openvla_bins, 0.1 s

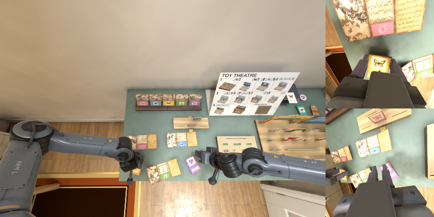R 187 228 721, -30 9 95, 95 11 29, 17. L -142 298 804, 0 33 94, 96 26 -10, 64. Base. Head 0 69. Camera 890, 0 -36 -93

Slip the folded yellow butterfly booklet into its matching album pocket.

128 128 128 128 128 128 45 135 113 128 138 127 125 162 128 128 128 128 128
